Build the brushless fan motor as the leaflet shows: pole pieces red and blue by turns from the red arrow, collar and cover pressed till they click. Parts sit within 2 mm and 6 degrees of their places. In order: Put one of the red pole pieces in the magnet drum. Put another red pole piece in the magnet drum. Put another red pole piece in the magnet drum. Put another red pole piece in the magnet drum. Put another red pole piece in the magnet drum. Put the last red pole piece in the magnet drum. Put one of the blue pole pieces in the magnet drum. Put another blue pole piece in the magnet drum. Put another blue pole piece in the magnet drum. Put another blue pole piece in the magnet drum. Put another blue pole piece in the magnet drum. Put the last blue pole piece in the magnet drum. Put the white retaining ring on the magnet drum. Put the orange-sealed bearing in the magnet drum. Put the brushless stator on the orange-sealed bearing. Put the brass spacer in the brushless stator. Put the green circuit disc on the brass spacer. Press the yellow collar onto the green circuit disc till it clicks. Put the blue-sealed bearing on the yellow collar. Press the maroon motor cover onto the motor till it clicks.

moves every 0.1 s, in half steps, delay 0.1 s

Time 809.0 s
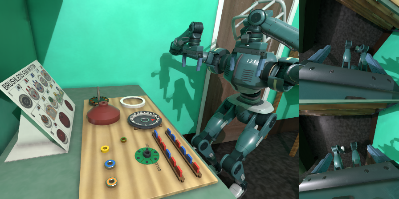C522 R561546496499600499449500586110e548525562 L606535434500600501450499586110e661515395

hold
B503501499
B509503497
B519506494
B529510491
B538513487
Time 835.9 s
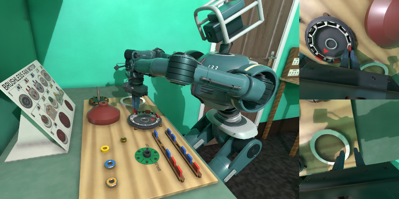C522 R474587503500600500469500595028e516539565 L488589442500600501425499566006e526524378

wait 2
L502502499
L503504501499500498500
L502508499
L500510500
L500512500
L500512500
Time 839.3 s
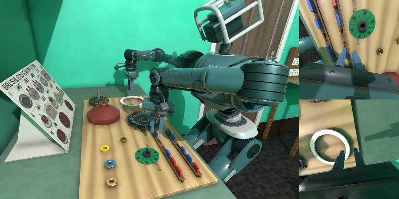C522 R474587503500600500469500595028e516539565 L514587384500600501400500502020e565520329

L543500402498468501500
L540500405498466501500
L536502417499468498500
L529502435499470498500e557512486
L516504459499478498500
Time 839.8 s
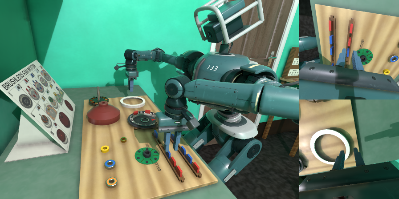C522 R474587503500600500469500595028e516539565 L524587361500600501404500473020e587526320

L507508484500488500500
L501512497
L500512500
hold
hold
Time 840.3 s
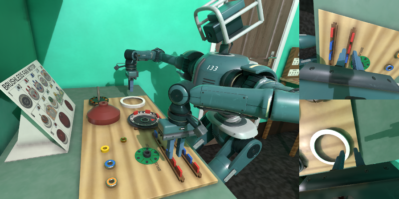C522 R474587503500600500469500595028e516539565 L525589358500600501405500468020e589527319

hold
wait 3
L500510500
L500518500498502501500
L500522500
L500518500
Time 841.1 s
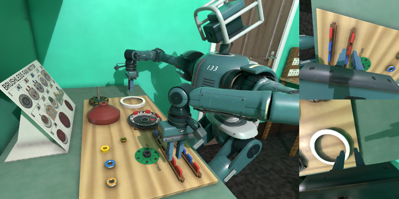C522 R474587503500600500469500595028e516539565 L524592359499600500405499469020e588528319

L500514500
L500510500
hold
L500502500
L500500500500500500480
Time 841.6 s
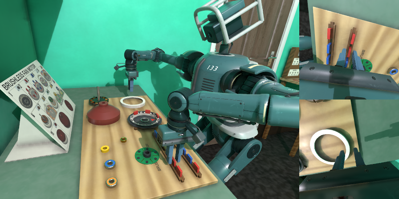C522 R474587503500600500469500595028e516539565 L524594359499600500405499469020e588529319

hold
hold
hold
hold
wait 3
L500486500
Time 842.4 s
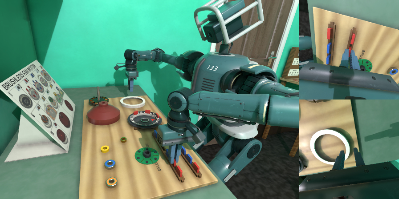C522 R474587503500600500469500595028e516539565 L524594359499600500405499469006e588529319

L499468503
L492452512
L484442525
L471446548
L458456570e428454530
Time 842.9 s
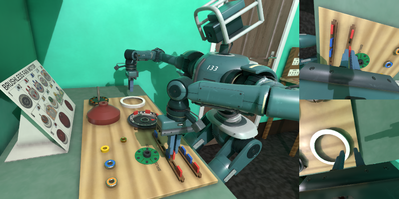C522 R474587503500600500469500595028e516539565 L522584362499600500405499469006e583524321

L447472585e413454540
L444486593e407464549
L443496597e406474556
L443502597e410482561
L443508597e412490566
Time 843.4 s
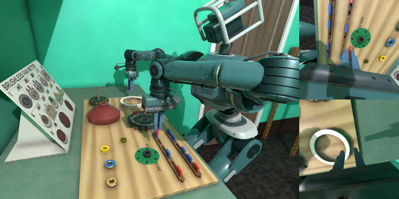C522 R474587503500600500469500595028e516539565 L510578384500600499405500469006e563515332

L443512595e418496570
L443516595e422502575
L443518595e428506580
L444520593e434512584
L446522587e442516583
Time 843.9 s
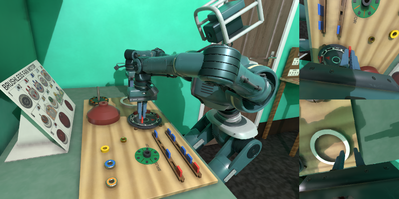C522 R474587503500600500469500595028e516539565 L493582412501600500405500469006e538515356

L455520573
L467516554
L482514526
L492514507
L497512499
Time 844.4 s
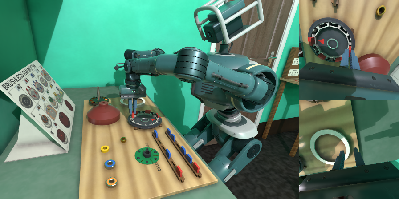C522 R474587503500600500469500595028e516539565 L485587427500600500405500469006e530519368

L499508498
L502504499
hold
hold
hold
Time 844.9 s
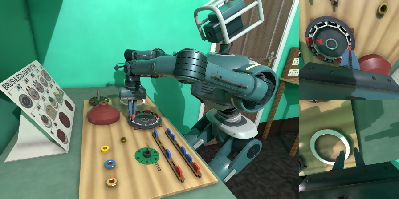C522 R474587503500600500469500595028e516539565 L485588426500600500405500469006e530519368

hold
L498502501502498499500
L496504501
L498508501
L500510500
L500512500
L500512500
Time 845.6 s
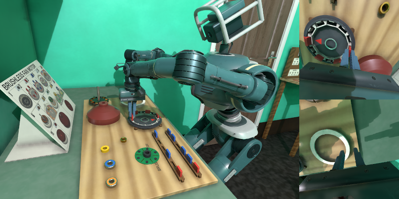C522 R474587503500600500469500595028e516539565 L484590427500600501405501468006e530520368

L500514500
L500514500
L500510500
L500506500
hold
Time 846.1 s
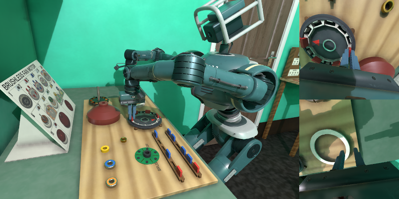C522 R474587503500600500469500595028e516539565 L484593427500600501405501468006e529522368

hold
L500500500500500500515
L500500500500500500510
hold
hold
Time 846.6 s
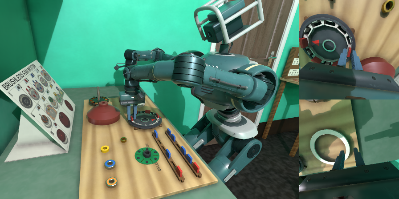C522 R474587503500600500469500595028e516539565 L484593427500600501405501468016e529522368

L500498500
L500486500
L503472497500500500504
L511472483
L520482464
L532488438
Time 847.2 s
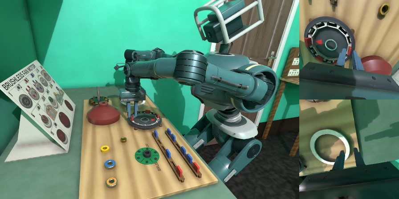C522 R474587503500600500469500595028e516539565 L486589424500600501405500468020e532519364

L544492421
L551492410e557486420
L553494409e563488424
L553498409e566496427
L552498407
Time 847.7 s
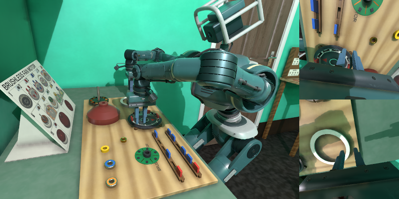C522 R474587503500600500469500595028e516539565 L496587405500600501405500468020e544517347

L552498407
L553500409
L553500409
L552500407e588514451
L553500409
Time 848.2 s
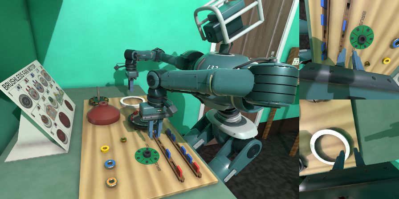C522 R474587503500600500469500595028e516539565 L512586377499600501405500468020e570520326

L553500409
L551502410497502499500
L548502413
L540500431
L528502451
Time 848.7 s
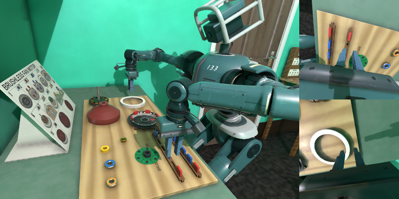C522 R474587503500600500469500595028e516539565 L525587353499600500405499469020e594529319

L515508473
L505512490
L499512498
L498508501
hold
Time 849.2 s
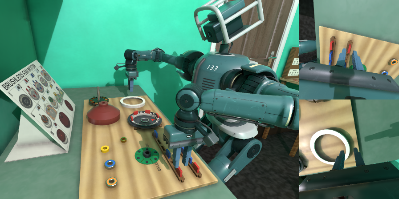C522 R474587503500600500469500595028e516539565 L528589348500600500405500469020e597531318

L500502500
hold
hold
hold
L501508502
L501516502502498499500
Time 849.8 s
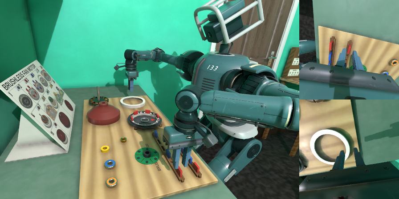C522 R474587503500600500469500595028e516539565 L528589348500600500405500469020e597531318

L500520500
L500520500
L500514500
L500510500
hold
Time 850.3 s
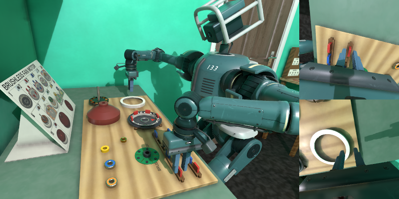C522 R474587503500600500469500595028e516539565 L528594349500600501405500468020e596532318

hold
L500500500500500500480
hold
hold
hold
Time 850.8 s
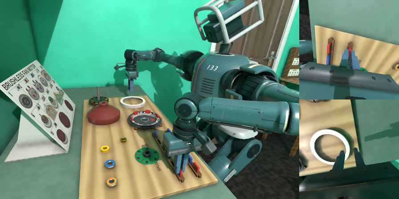C522 R474587503500600500469500595028e516539565 L528594349500600501405500468006e596532318

hold
hold
L500486500500498500500e501488502
L499470503500494500500
L492460514498486501500
L487458528500476500500
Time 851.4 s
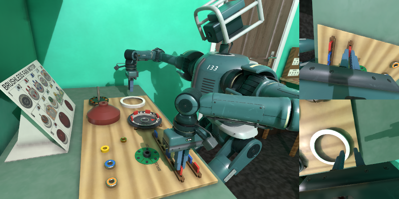C522 R474587503500600500469500595028e516539565 L527589350500600500407500463006e596529318

L476460550500470500500
L465466569500466500500
L458476585500464500500e420456525
L455486593500464500500e412454534
L455494595501464502500e413462540
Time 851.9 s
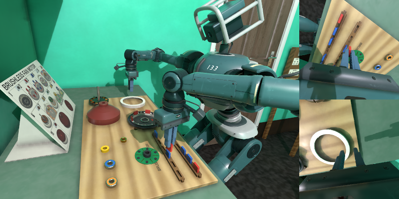C522 R474587503500600500469500595028e516539565 L518582369500600500423500436006e578519324

L455500595503464501500e413470547
L456504596503464501500e413474553
L454506597501464502500e412478562
L453508595500466500500e418482566
L453512595500464500500e421488572
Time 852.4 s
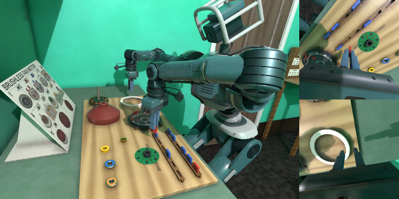C522 R474587503500600500469500595028e516539565 L507582392500600500445500416006e559513335

L456512592501464502500e429492572
L460512584501464502500e441496568
L468510566503466501500e457498555
L476510548501468502500
L488512524501480502500
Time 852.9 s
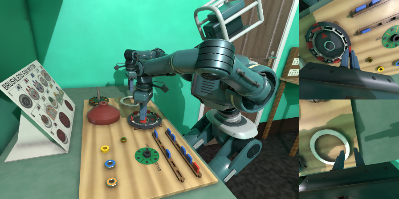C522 R474587503500600500469500595028e516539565 L497586415500600500478501403006e540511356

L497514508
L500512500
L500508500
hold
hold
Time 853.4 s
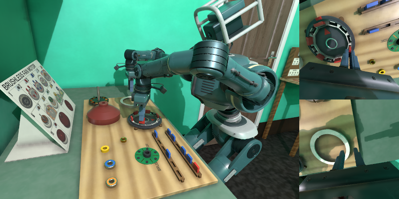C522 R474587503500600500469500595028e516539565 L496588416500600501481501402006e539512357

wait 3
L499502498
L499504498
L500508500
L500510500
L502512499
L502514499
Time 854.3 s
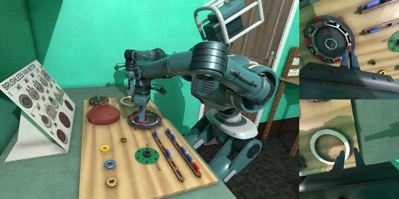C522 R474587503500600500469500595028e516539565 L496590416500600501481501402006e538513357

L500516500
L500516500499502498500
L500510500
L500504500
hold
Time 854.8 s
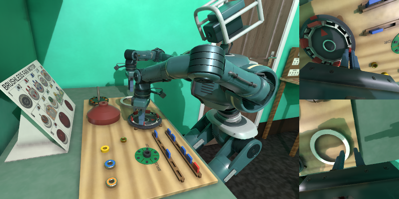C522 R474587503500600500469500595028e516539565 L496593416501600501480501402006e537515357

hold
L500500500500500500514
L500500500500500500510
hold
hold
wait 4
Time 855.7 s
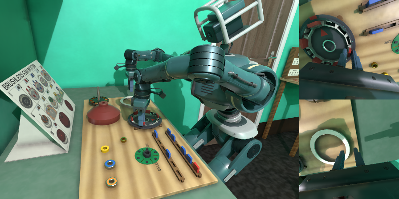C522 R474587503500600500469500595028e516539565 L496594416501600501480501402016e537515357

L500492500
L502478499500502500500
L507470491500508500504
L518476474500520500500
L532486455500528500500
L546490437500534500500
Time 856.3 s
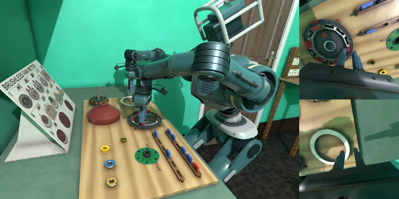C522 R474587503500600500469500595028e516539565 L499588412500600501470501405020e542513351

L558492424500536500500
L562494418500536500500e576504425
L564496415500536500500e584506429
L565498413499536498500
L565500413499534498500
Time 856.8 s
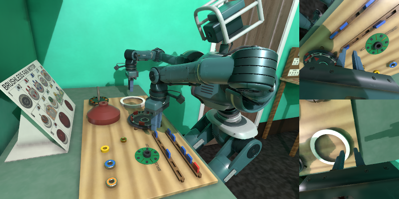C522 R474587503500600500469500595028e516539565 L514587391500600501441501420020e563515332

L564500415499534498500
L564500415497534499500
L563500413498536501500
L562500416500536500500
L561500419499536498500
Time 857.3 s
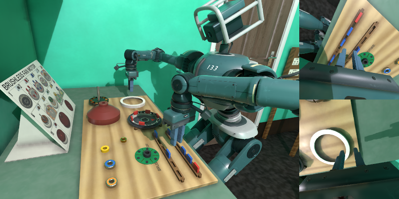C522 R474587503500600500469500595028e516539565 L530586370499600501420500440020e587523321

L552502430499536498500
L540502444497534499500
L525504465497524499500
L511510483499512498500
L502514495
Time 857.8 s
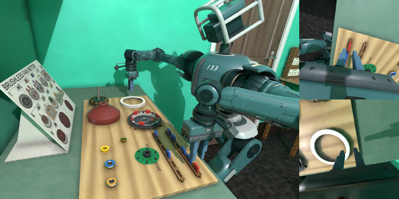C522 R474587503500600500469500595028e516539565 L542587354499600501406499467020e609535318

L500512500
hold
L498502501
hold
hold
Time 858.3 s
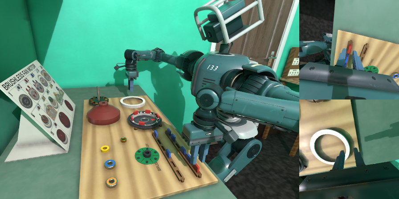C522 R474587503500600500469500595028e516539565 L542589353500600501405500468020e609536318

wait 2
L502508499
L501516497498500501500
L502520499
L500520500
L500516500
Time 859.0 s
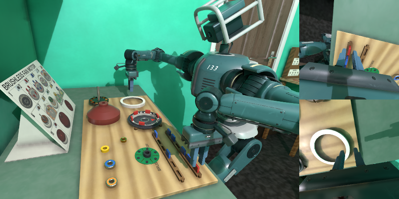C522 R474587503500600500469500595028e516539565 L542593353500600500405500468020e609537318

L500510500
hold
L500502500
L500502500500500500480
hold
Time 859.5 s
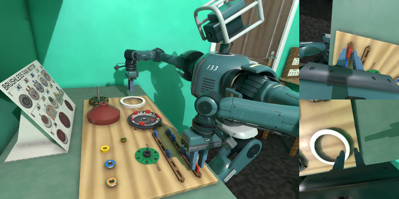C522 R474587503500600500469500595028e516539565 L542595353500600500405500468019e609537318

L500500500
hold
hold
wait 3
L500484500500502500500
L499468503500506500500
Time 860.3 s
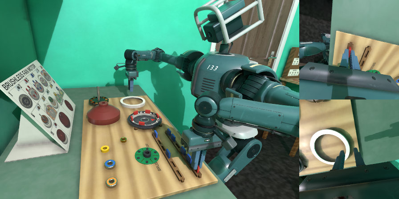C522 R474587503500600500469500595028e516539565 L542594353500600500405500468006e609537318

L492458514500514500500e487476501
L486452529500524500500
L475454552500532500500
L467462575502536499500
L459472589502536499500
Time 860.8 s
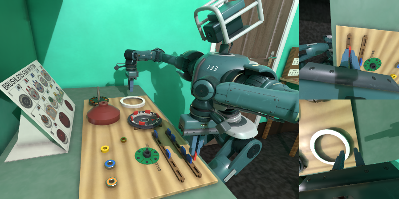C522 R474587503500600500469500595028e516539565 L538583362499600500401499488006e598527319

L455480595500536500500
L455488599500536500500e392442538
L455496599502536499500e392452548
L454500597503536501500e400464552
L453504600503536501500e399474561
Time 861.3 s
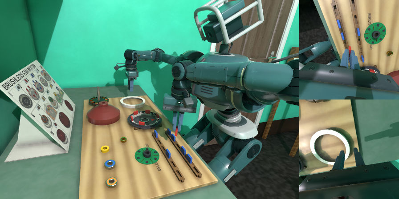C522 R474587503500600500469500595028e516539565 L527579387500600500402501522006e569513330

L455508599503536501500
L456512596503536501500
L456516592501536502500
L460520584500536500500
L471524563500534500500e447510553
